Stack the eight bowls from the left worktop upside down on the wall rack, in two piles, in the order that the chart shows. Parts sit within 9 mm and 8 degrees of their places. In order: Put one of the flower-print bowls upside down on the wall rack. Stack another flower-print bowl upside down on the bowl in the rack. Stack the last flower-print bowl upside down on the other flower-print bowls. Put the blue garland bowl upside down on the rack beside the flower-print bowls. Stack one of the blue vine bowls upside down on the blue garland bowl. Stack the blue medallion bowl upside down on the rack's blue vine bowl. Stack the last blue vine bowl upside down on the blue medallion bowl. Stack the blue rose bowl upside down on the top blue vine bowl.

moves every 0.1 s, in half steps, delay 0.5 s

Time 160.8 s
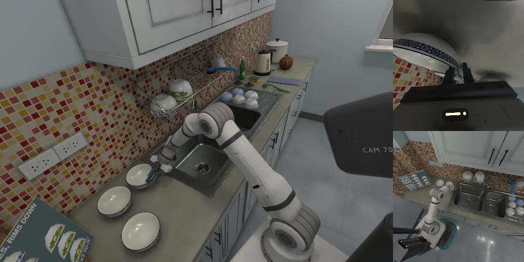C536 R429691409441568457576530442010e511587385

R501492498
R501482498
R500466500
R500456500
R500458500
R500466500501500503500
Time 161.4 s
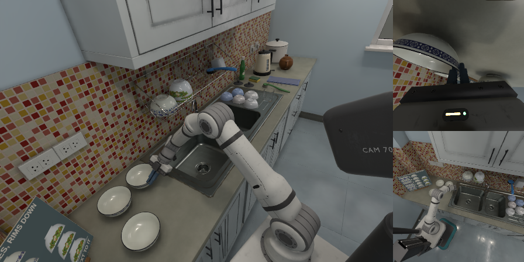C536 R429690409441568457576530442005e511587385

R502480501
R502492501
hold
hold
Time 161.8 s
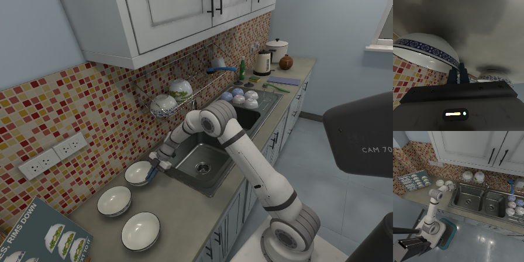C536 R429683409441569457576529442005e513583382

hold
R507482503497502501500
R518466508491504501500
R540456519476508501500
R561458530462514501500
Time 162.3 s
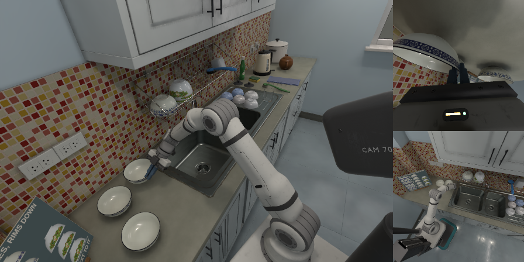C536 R429681409441568457576530442005e514582382

R581464545451520503500
R593466553444524504500
R599468558441526505500
R602468563442526508500
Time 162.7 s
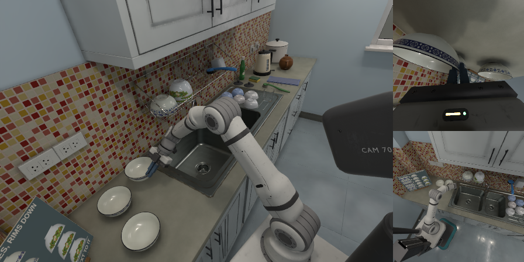C536 R433675411440565453574524438005e517580383

R604468566443528511500
R607470570444530513500
R609470570446530514500
R611474571451528514500
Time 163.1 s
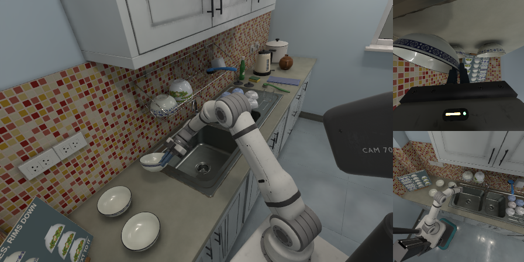C536 R451668422430543443562497421005e528582393

R611478571453530513500
R613482572453530513500
R615486571454530515500
R616490569454530515500
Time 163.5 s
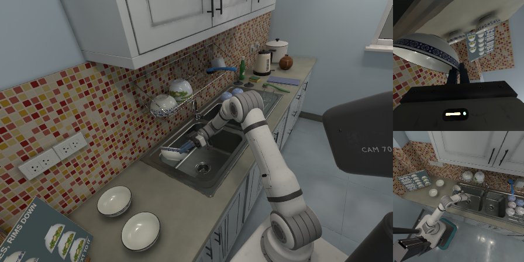C536 R474661436415513449545467417005e542587404

R617494567455530514500
R620496564455530514500
R623500563456530516500
R623504563455530520500
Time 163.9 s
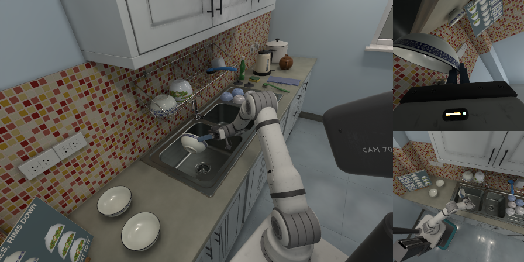C536 R498658452406491468531443424005e558592410

R621508562456530522500
R625510560456528522500
R625512560457528525500
R627514559457526530500
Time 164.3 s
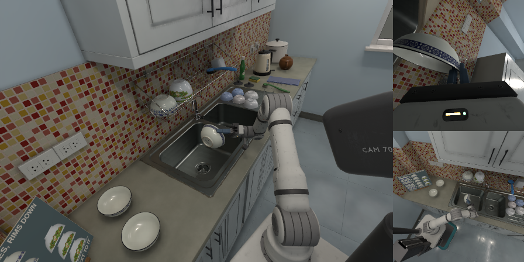C536 R524657466403475496523423441005e574597413

R627516559459526535500
R629516559459524539500
R627518559463522545500
R627520559466522549500
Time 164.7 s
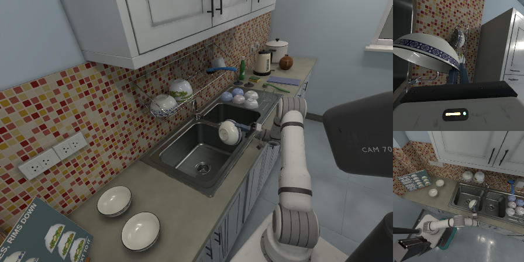C536 R550659479411463526526411463005e589603414

R628522557470520555500
R627524554477516560500
R624532551484514563500
R615542547489510563500
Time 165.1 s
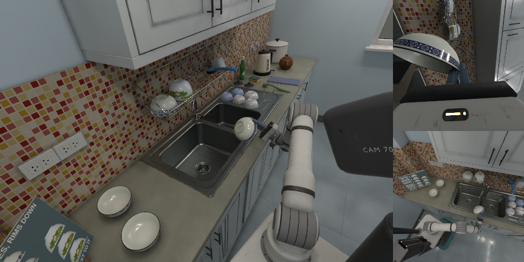C536 R578663491429453552546413483005e601612415

R599554538494506560500
R580566532501504555500
R549572523502504540500
R522570516502502527500
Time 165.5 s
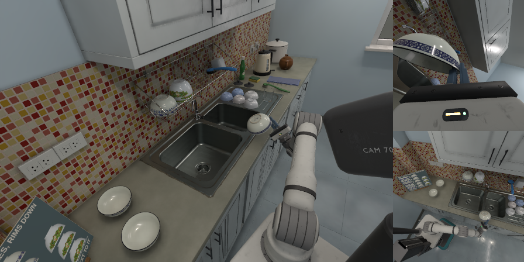C536 R605669503459440569576436490005e607626417

R505554509502500516500
R495540507
R494520504
R496506500
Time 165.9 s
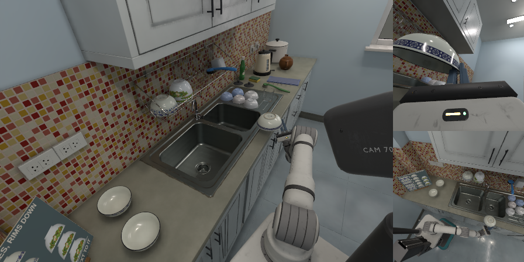C536 R623682509486431571594468487005e608646420

hold
hold
hold
hold
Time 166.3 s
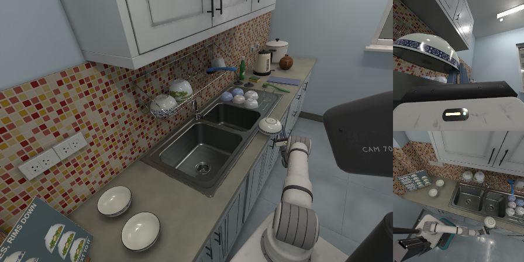C536 R624692510491430570596475487005e607657420

R499506502
R497516503500500500500
R494524504
R494522504
R497514503
R499510502498500499517
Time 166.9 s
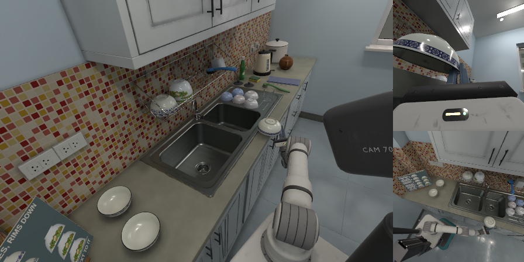C536 R623692510491430570596475487005e606657420

hold
R500500500
hold
hold
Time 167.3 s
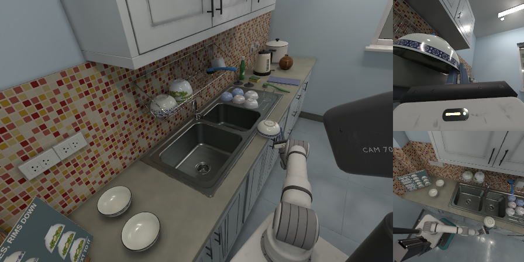C536 R622697511490430571596474487005e606662420

hold
R501502498
R502512494
R505524489
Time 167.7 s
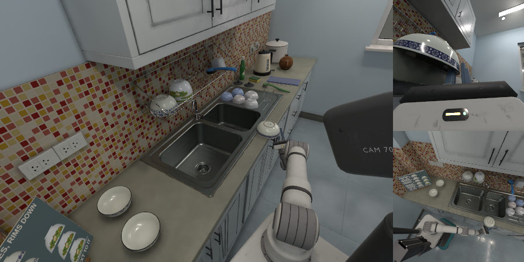C536 R622697511490430571596473487020e606662420

R512538481498500499500
R522544474494498499500
R543532466482492501500
R557508459471484501500
R548478453460474502500
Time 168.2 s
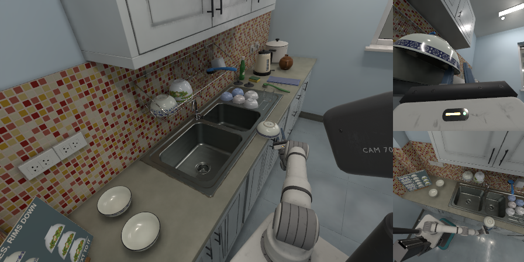C536 R622699511490430571596474487022e606665420

R524460454449466502540
R493444460444464504540
R470438468444466504540
R448432480442470504540
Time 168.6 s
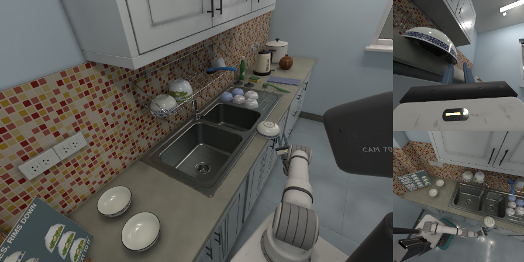C536 R629706505488437577596473493022e615662416

R437430490438474502540
R434432502440482498540
R436440512445490496540
R444454524458496495534
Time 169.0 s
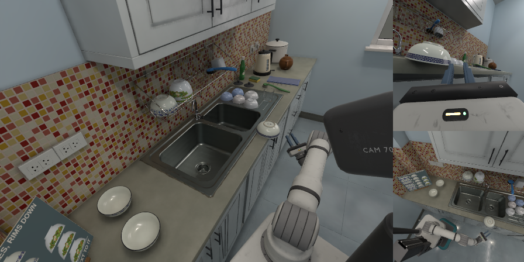C536 R632698495470467589595480525030e624630408

R454470532471500496500
R468488534484502497500
R479496528
R489500515498500499500
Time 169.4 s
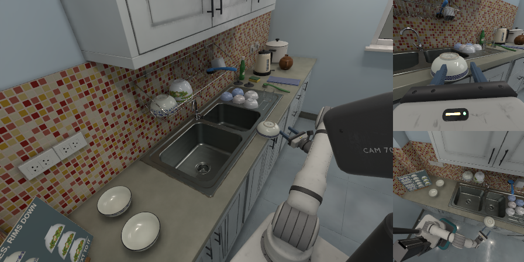C536 R620684494456505589589496545066e614599400

hold
hold
hold
hold
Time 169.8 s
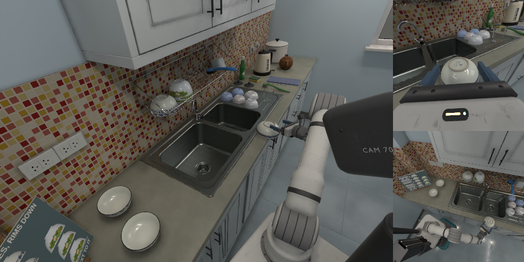C536 R611679500456523587589502545095e607592399

hold
R499500502
hold
hold
hold
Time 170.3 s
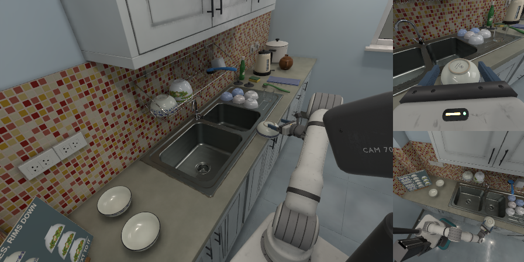C536 R610679501456524587589502545095e606592400

R493508512
R486514527
R482520538
R482520538
R484520532
R486516527
